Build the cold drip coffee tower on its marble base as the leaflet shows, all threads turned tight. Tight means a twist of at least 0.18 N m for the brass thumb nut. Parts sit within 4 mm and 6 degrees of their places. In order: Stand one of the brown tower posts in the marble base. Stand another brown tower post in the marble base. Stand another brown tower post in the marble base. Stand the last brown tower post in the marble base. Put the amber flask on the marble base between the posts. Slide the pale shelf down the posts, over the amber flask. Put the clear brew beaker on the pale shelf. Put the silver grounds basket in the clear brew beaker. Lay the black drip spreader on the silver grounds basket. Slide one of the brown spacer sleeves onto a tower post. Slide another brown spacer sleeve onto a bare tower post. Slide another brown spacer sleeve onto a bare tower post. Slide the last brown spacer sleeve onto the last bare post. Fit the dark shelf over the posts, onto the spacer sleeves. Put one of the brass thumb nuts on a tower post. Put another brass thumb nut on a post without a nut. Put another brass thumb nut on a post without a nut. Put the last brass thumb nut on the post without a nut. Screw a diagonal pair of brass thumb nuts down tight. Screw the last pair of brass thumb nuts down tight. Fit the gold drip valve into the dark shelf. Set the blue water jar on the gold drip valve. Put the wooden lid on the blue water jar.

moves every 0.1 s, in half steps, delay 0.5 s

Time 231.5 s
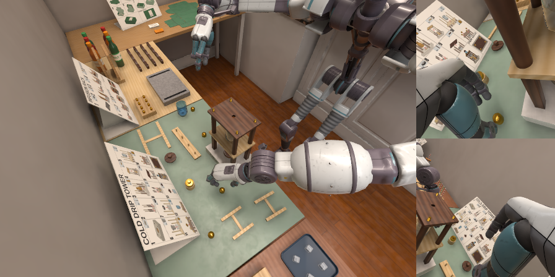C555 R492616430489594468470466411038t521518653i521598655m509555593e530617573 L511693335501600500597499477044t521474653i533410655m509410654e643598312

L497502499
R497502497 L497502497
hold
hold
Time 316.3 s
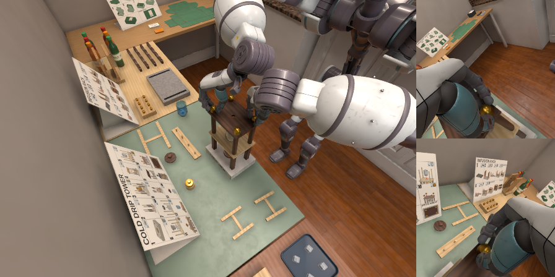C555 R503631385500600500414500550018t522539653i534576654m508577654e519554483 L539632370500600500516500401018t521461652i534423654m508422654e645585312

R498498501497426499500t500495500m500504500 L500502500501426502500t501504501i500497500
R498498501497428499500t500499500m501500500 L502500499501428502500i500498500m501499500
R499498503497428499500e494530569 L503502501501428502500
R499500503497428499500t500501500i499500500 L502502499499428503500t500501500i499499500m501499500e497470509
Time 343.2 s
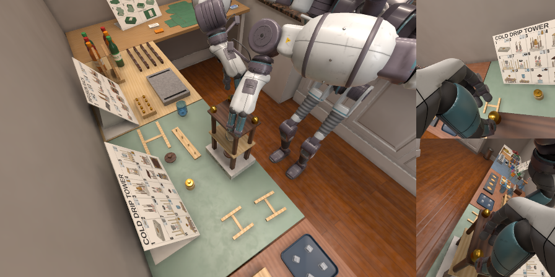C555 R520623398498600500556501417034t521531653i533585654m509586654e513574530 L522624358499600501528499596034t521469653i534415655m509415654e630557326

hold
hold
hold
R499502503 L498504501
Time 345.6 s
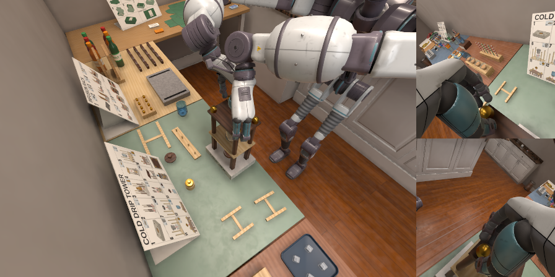C555 R520631398500600500584500446033t521531653i533585654m509585654e510581519 L522632358500600500488500599032t522469653i534416655m509415655e619554335

R500500500500506500500t500506500i500496500m500495500 L500500500500506500500t500495500i500505500m500506500
R500500500500508500500i500492500m500492500 L500500500500508500500t500492500
R502500499500508500500t500505500i500494500m500495500 L502498499500508500500t500496500i500505500m500506499
R502500499500508500500t500500499i500496500m500495500 L500500500500508500500t500502500i500505500m500506500
R502500499498514501500t500502499i500501500m501500500 L500500500500514500500i500505500
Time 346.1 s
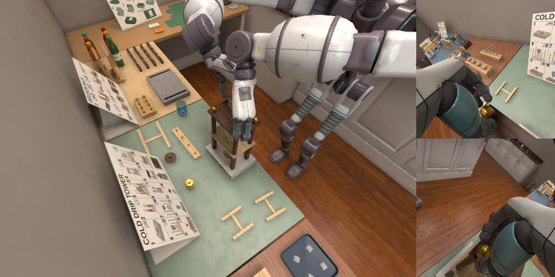C555 R520631398500600500584500446033t521531653i533585654m509585654e510581519 L522632358500600500488500599032t522468653i534416655m509415655e619553335

R500500500500544500500t501513497i499495499m500495498e507484542 L500500500500544500500t500491498i499503499m500503499e535492477
R500500500500576500500t502524493i499490497m499491496 L502500499500576500500t501480495i499505497m500506496
R503496501498588501500t504533488i498485495m499487494e519460574 L504498501500588500500t501482496i499504498m500504497e575502447
R504496501496584501500 L506498498501584502500t501482495i499506498m500507496
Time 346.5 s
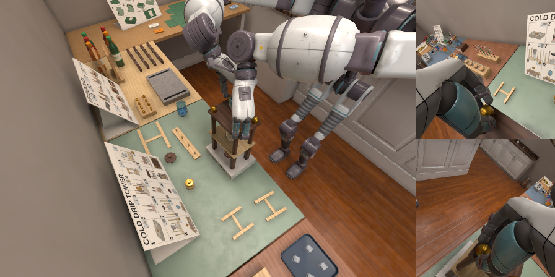C555 R520631398500600500581500441021t521536654i533578654m509578654e510581520 L522632358500600500493500600021t522464653i534422655m509422654e620553334

R503496497498580501500i497484494m499489495e521450548 L501496496501580502500t501480494i498508498m499510496e576514449
R503496497498576501500 L501496496501576502500t501478492i498511496m499512494
R503496497498572501500t505528490 L501496496501574502500t501475491i498512496m499513494e568520457
R503496497499572503500t505527490i498486495m500491496 L501496497503572503500t501472489i498513495m500513493e562520464
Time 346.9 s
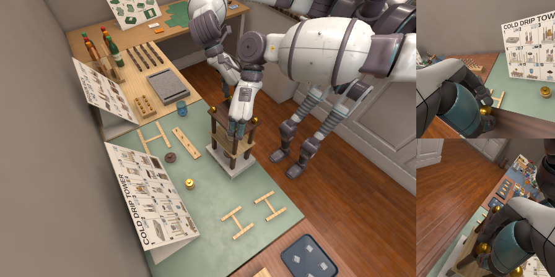C555 R519631398500600501555501417015t520540653i534577654m509574653e512578527 L522632358501600500529500596016t522462653i533425654m509425654e626553330

R503496497499572503500t505526491m500492497 L501496496503572503500e554512472
R503496497499572503500t505525492i498487496e505472482 L501496496503572501500
R503496497501572502500t505524492m500492497 L499496498501574502500t500473490
R501498496501574502500t506523492i498488496 L497496499503572501500e530540476
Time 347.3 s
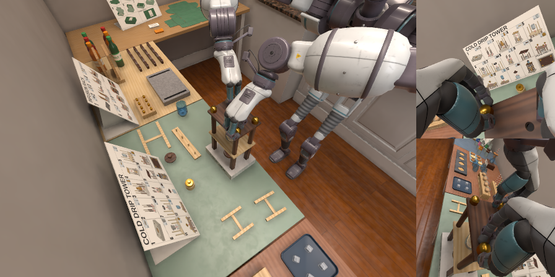C555 R520631398500600501504501400014t520541652i533576654m508573653e515569537 L522632358502600499574499567015t523460653i533425654m508425654e639556321

R501498496501572502500t505521493m500493497 L499496496503572501500
R503498495501572502500t505520493i498489496m500494497 L497496497503572501500t499475491i498511496m499513494
R501498496501572502500t505520494e500466427 L497496499503572501500e494590481
R501498496501574502500t505519494 L497496499503574501500
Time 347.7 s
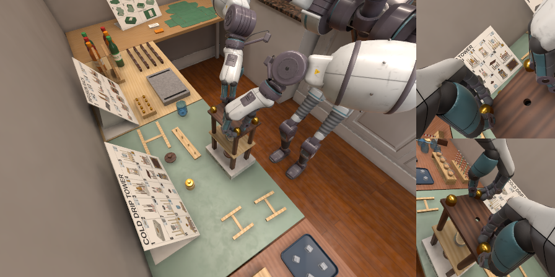C555 R520631398501600500456500410014t519541653i534576654m508573653e517561537 L522632358501600499597499524014t524459652i533425654m509424654e650559315

R501498496503576501500t505521493e505462410 L499496498503576501500t499476491m500512495
R501498496503582501500i498488496 L497496499503582501500
R501498496503588501500t506522493m499493497e510468392 L498496501502588499500
R501498496503596501500t506523492 L498496501502596499500
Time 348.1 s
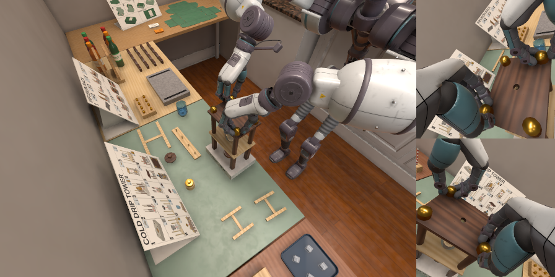C555 R520631398501600500418500442014t520540653i534576654m509573653e517557528 L522632358501600499597499474014t523460653i533425653m508425654e654567311

R499498496504602501500i498487496m499492497e514484386 L498496501499602498500
R499498496504608501500e523476388 L497496503499608498500e392518557
R499498498504610501500e538454394 L497496503499610498500t498477491e389496567
R499496498503588501500e534460420 L497496505501588497500e412482559
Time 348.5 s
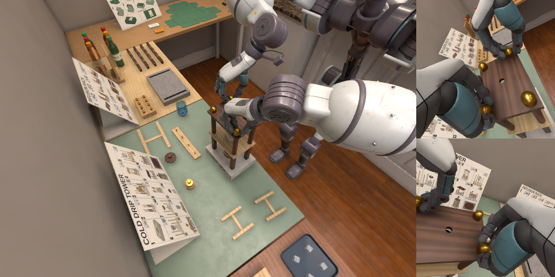C555 R520631398501600499400501492014t520540653i534576654m509573653e518551512 L522633358500600500570500428014t523459652i533425653m508424654e648583310

R499496498503548501500 L499496504499548498500
R500494500502516499500
Rt505521493m500494497
L501496502499500498500t499475491
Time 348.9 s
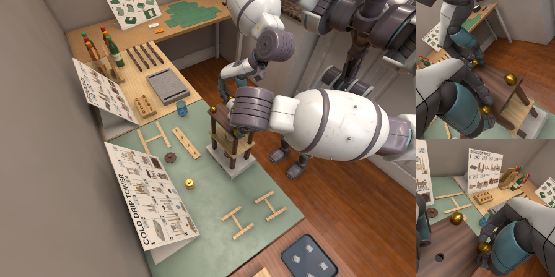C555 R520632398501600499419501559014t520541652i534577654m508573653e520547492 L522633358499600500506500400014t523459652i533425653m508424654e632591317

hold
Rt504515496i497490497m500495498 Lt499481493i499509497m500510495
R500496500500496500500t501505499i499497499m500498499 L501494502500498500500t499493498i500503499m500503498
R500494500500486500500t500499500i501500500m500501500 L501494502500488500500t500501500i500499500m500499500
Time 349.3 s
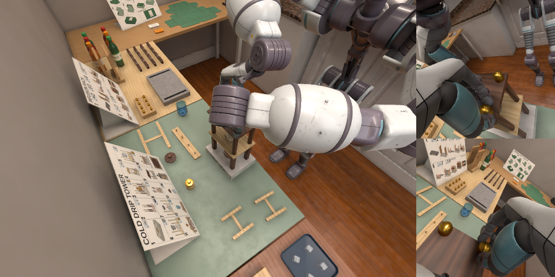C555 R520632398500600500441500581013t521541652i535577654m508573653e525542482 L522633358499600501476500403014t522460652i533425653m508424654e621589324

R500494500500450500500i501500500 L501494502500450500500
R500494500500412500500i500501500m500501500e493488565 L501494502500412500500i499499500e586492446
R503496501500390500500t500500499 L504494499501390502500t500500499i499499500m500499500
R503496501498390501500t500498500i500503500m500503500e487500605 L504494501501388502500t500502500i500497500m500497500e610474442
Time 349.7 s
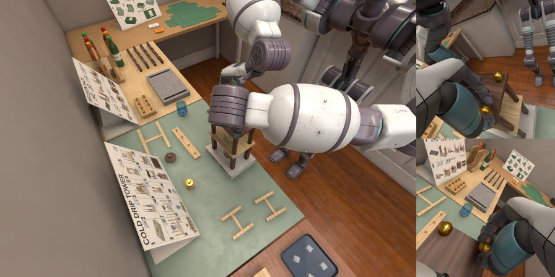C555 R520632398500600500441500581014t521540653i534577655m508573653e525542482 L522633358500600500476500403015t522460652i534425653m509424654e620588325

R501498502497398499500t500493500i500506500m500507500 L502498499503396503500t500505500i500494500m500493500
R498498501497406499500i499506500m501509500e488518607 L500500500503406503500i500493501m500493500e582456468
R498502501497414499500t501495501i499503500m501508500 L499502498501414504500i500496501m500496500
R500500500497420499500m501503500e492528595 L500500500501420504500
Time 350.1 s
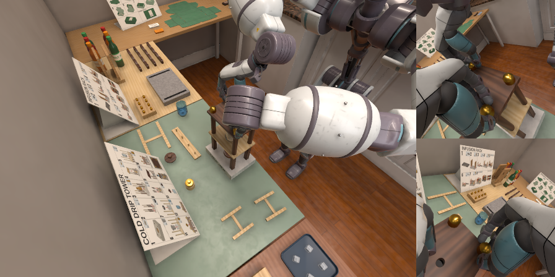C555 R520631398500600501413500550018t521538653i535579655m508576654e524541488 L522632358501600499516499401019t522463653i533423654m509423654e628588320

R501502502497426499500 L501502502501424504500
R499500503497428499500 L503500501501426502500e521436506
R499502503497428497500m500499501e500528573 L502500499498428501500
R498500501497428497500e503522564 L500500500498428501500e496456514
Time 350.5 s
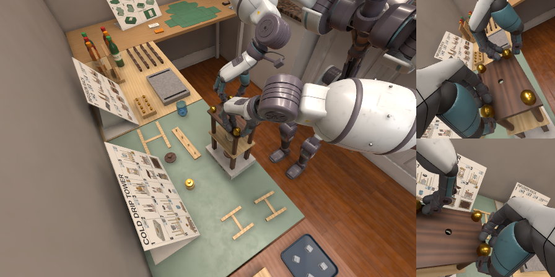C555 R520631398500600502402500483031t521533653i534585655m508583654e521543508 L522632358501600500576499435031t522467653i533416654m509415655e646582311

R498502501497428497500m500499500 L500504500498428501500t500501501
R496502501497430497500e498534547 L499500498499428503500
R498502501499432496500 L499498498498430501500
R498502501499434498500e488552521 L500500500497430499500e455464529
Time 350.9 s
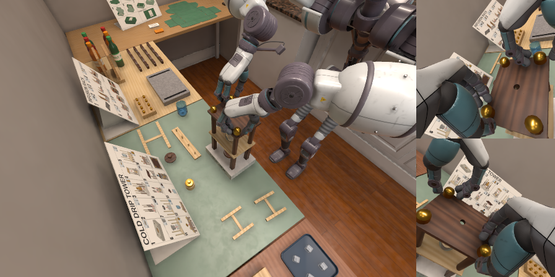C555 R520630398499600502424500436033t521531654i534585655m509585654e519549524 L522631358501600501598499482031t522468653i533416655m509415654e654570311

R499500498499432498500e476584510 L498500501497430499500
R498502501499430496500 L497502499497428499500
R496504501501428496500 L497504499497428499500
R497502499501426496500 L497502499497424499500e429476548
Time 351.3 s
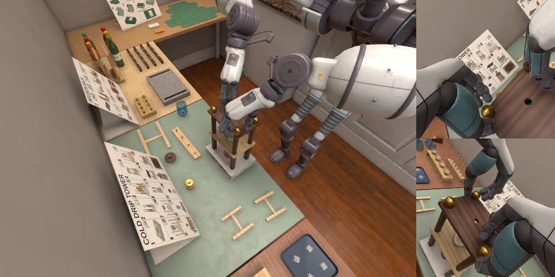C555 R520630398499600500464500407033t521531654i534585655m509584654e520554535 L522631358500600501595500531032t522469653i533416655m509415654e651562313

R503502497501420496500 L500500500497418499500
R502502499501414496500t500501500i500499500 L500500500497412497500t500499500i500501500e420480559
R502506499503404497500t500505500i500495500m500497500 L500502500499404496500t500495500i500504500m500504500
R499504498503394497500t500506500i500494500m500493500e482528397 L498504501499394496500t500494500i500505500m500507500e410488574
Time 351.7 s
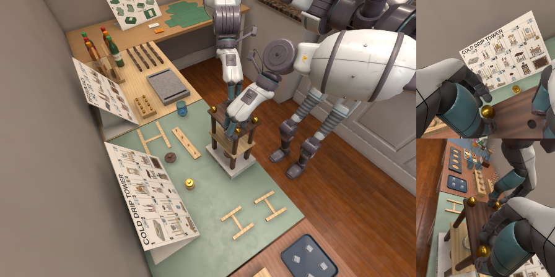C555 R520630398498600500511500401033t521531654i534585655m509584654e516566537 L522632358500600502570499572032t522469654i533416655m509415654e643557319

R501504497503416497500t500506500i500494500m500495500 L499506498499416496500i500505500m500510500e431476568
Rt500505500i500494500m500495500 Lt500495500i500505500m500505500
R504500501504496499500t500502500i500499500m500499500 L504496499497494497500t499498500i500505500m500504500
R506500500504508499500t501512496i499493498m500495498 L505496503497508499500t501487496i500505498m500504498
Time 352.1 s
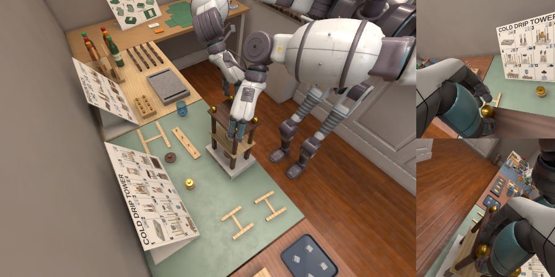C555 R520630398498600498563500422032t521532654i534584655m509584654e512577530 L522632358499600502520499598032t522468654i533417655m509415654e629554328

R504500501502534499500t503524492i498488496m499491496 L503498501497534499500t502476491i499509496m500510495
R502500499502574499500t503525491i498488496m499490496e510484572 L499500498500574500500t502472490i498511496m499511494
R503498501500598500500t504526491i498488496 L501498497500598500500t502476492i498510497e576508436
R506498500498598501500t504526490i497487495m500492496 L504496499501596502500t502472490i498511496m499513494
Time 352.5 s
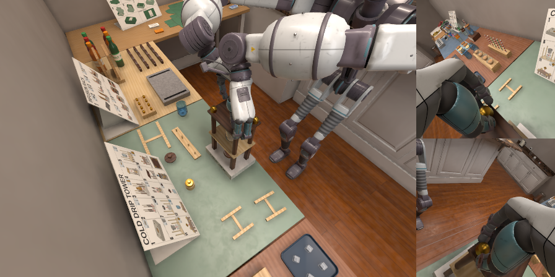C555 R519631398500600498591500458020t521537654i534578655m509577654e510580516 L522632358500600501475499597020t521464654i533423655m509423655e617550339

R506498498498590501500e519460567 L503496497501588502500t502472489i498512495
R503498497497582499500t504525491 L501496496501582502500t502471489i498513495m500514494
R503496497497574499500t505526491e520448536 L501496496503576501500t502472490e573518452
R504498499496572501500t505527490i498486496 L501496497503572503500
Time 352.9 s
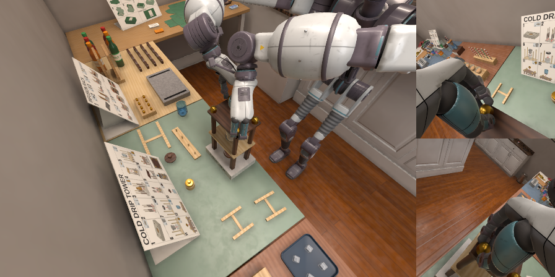C555 R519631398500600501572501431015t521540653i534577655m508574653e511579521 L522633358501600500508500600015t522460653i533426654m508424654e621550336

R504496499498570501500 L501496497503570503500e561524462
R503496497498570501500 L501496497503570501500t501474490i498511496m500513495
R503498497500570500500t505526491i497487495m499492497e502482487 L499496498503570501500
R503498497501572502500t505524491i497488495m499493497e493504477 L499496498503572501500t501476491i498511497m500512495
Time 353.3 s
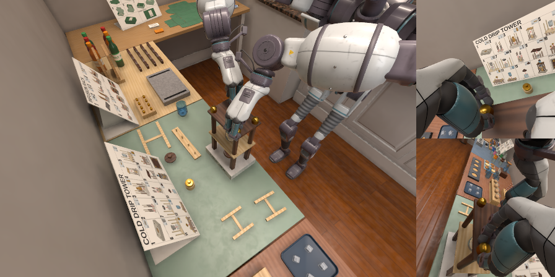C555 R520631398500600501520501402015t520540653i534576654m509574652e514572535 L522633358502600499563500578014t522460653i533426653m508424654e635553324

R503498495501574502500 L499496498503572501500t501476492i499510497
R501498496501574502500 L499496498503572501500t501477492
R501496496501574502500t506525491i498487496e498466440 L499496498503572501500m499511495e513542481
R501498496501574502500t506528490i498486495m500492496 L499496498503572501500t501478493i498509497
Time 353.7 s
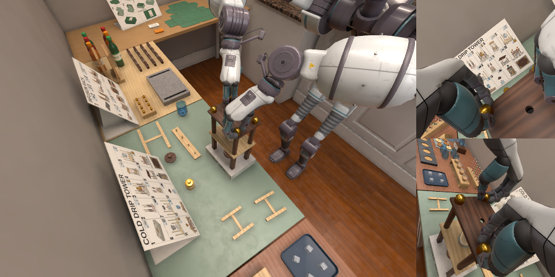C555 R520631398500600500472500404014t520540652i534576654m509574653e517562538 L522633358501600499592499540014t522460653i533425653m508424654e647557317

R501498496501574502500i498485495m500491496 L497496499503572501500t500479493m500510496e485592486
R501498497501574502500 L497496499502574499500t500480493i498508497
R501498496503578501500e504466406 L499496498502578499500
R501498497503584501500 L500496500501584497500
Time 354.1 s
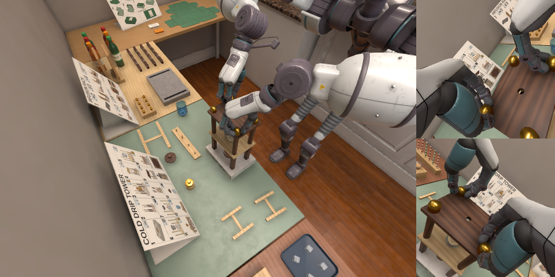C555 R520632398501600500430500429015t520540652i533577654m508574653e516562532 L522632358500600499600499491015t522460653i534426654m509424654e653565312

R501498497503592501500e510472392 L500496500501592497500
R501498497502602499500t506526491i497486495m500492497e513478389 L498498501501600497500
R501498497504608499500e528456384 L498498501499608498500t501478493i498509497m499511495
R499498498504614499500e549426384 L499496503499614498500
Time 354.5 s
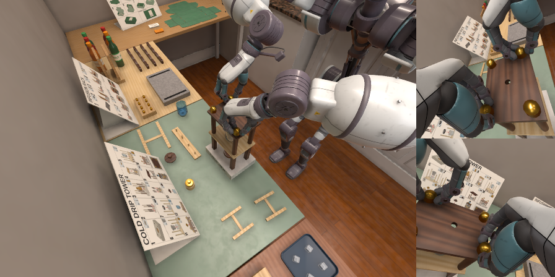C555 R520632398500600499404500472014t520541652i534576654m508574652e516556519 L522632358499600499583500444015t522460653i534425654m509424654e651580310

R499496498504604501500t505524491e548434401 L499496504499602496500e395488567
R500496500503564501500 L499496504499562496500
R500496500 L499496503497524497500
R501496502502504499500
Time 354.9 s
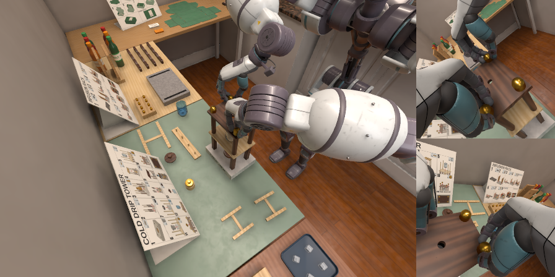C555 R520632398501600499407501536014t521541652i534577654m508574653e517552500 L522633358499600500532501405015t522460653i534425654m509424654e639589314

Rt505523492m500493497 L503496501
R500496500500502500500t504517495i498489497m500496498
R500496500t504514496i498491497m500497499 Lt500480494
R500496500500498500500t502507499i499496499m500498500 L501496502499498498500t500491497i499504499m500505498
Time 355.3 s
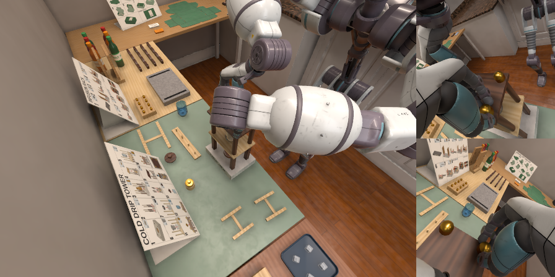C555 R520632398500600500440500580014t521541652i534577654m508574653e525541482 L522633358499600502477502403015t522460653i533425654m509424654e621590324

R500496500500494500500t500501500i500499500m500499500 L501494502500494500500t501500500i500499500m500500501
R500496500500462500500t500500499i500500499m500500499 L500494500498462501500t500501500m500499500
R500496500500422500500t500500499i500500499m500500499e495486558 L502494499498422501500i500499500e577492451
R503496501498394501500t500500499i500501499m500501499 L504496499500394500500t500500499i500500499m500499499
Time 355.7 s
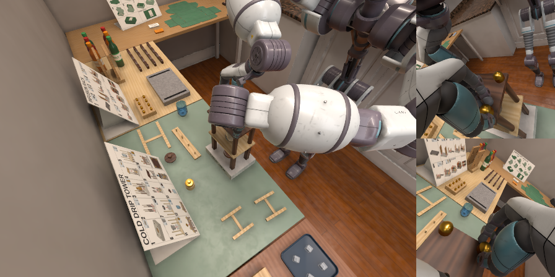C555 R520632398500600500441500581015t521541652i534577654m508574653e525542482 L522633358500600501476501403015t522460653i533425654m508424654e620589325

R503494501498388501500t500499500i500502501m500502500e488496602 L504496501503388501500t500501500i500499500m500498500e611476440
R501498502498394501500t500494500i500506501m500506500 L503498501503394503500t500505500i500495500m500494500
R498498501498404501500i500506501m501507501e487516605 L500498500501402504500t500506500i500492501m500493500
R499504503497412499500t501495501i500504500m501507501 L499500498501410504500i500494500m500495500
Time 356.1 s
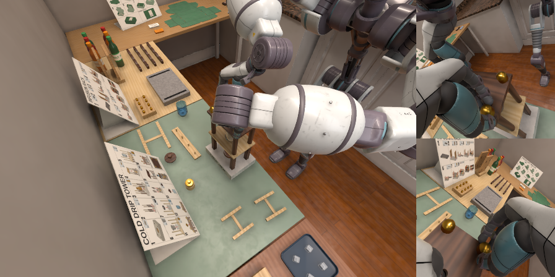C555 R520631398500600501428500570018t521538653i534578654m508576653e525541483 L522632358500600500492500400019t522462653i534423654m509423655e622589323

R498500501497420499500i500500499m501503501e489530598 L500498500501418504500t499502500i500498500m500499500e555442487
R501504502497424499500i500499500 L501502502501424504500
R501500502497426499500e495534583 L501500502501426502500
R501502502497428497500 L500500500501426502500
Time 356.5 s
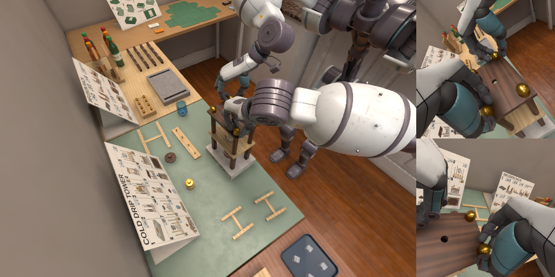C555 R520631398499600501400499503026t521535652i534583655m508580653e523540501 L522631358501600499561499421025t522465653i534420654m509418654e641585313

R498500501497428497500 L500498500499428503500
R498504501499428496500e497538558 L500502500499428503500e489468512
R498500501499430496500 L500500500498428501500
R500500500499432496500 L500502500500428500500
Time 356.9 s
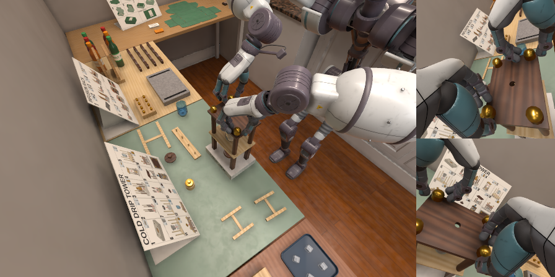C555 R520631398499600501414499449032t521532653i534584655m509585654e520546519 L522632358501600500594499466032t521468653i534416654m509416654e652574310

R497500499497432497500e493538525 L500498500498430501500e458466526
R498502501497432497500e486556515 L500502500497430499500
R498500501499430496500e479574507 L499500503497430499500
R498504501501428496500 L498502501497428499500
